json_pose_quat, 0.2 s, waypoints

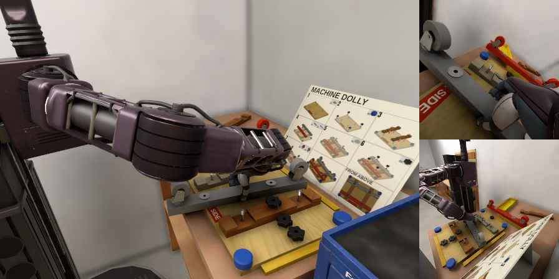R 429 -281 31, -11 2 -99, 15 99 0, 36, tips 12 16 104, 17 65 105, 3 64 106, -10 62 102, -24 61 92. Base. Camera 120 -725 435, 42 81 -41, 87 -49 -7
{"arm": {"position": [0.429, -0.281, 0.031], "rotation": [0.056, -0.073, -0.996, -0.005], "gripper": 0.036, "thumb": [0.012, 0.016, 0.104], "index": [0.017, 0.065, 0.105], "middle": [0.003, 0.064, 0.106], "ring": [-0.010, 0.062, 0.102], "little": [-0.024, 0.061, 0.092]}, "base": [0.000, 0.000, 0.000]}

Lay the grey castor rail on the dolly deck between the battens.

{"arm": {"position": [0.430, -0.281, 0.031], "rotation": [0.055, -0.073, -0.996, -0.004], "gripper": 0.022, "thumb": [0.013, 0.038, 0.097], "index": [0.017, 0.054, 0.103], "middle": [0.003, 0.056, 0.104], "ring": [-0.010, 0.060, 0.102], "little": [-0.023, 0.059, 0.092]}}
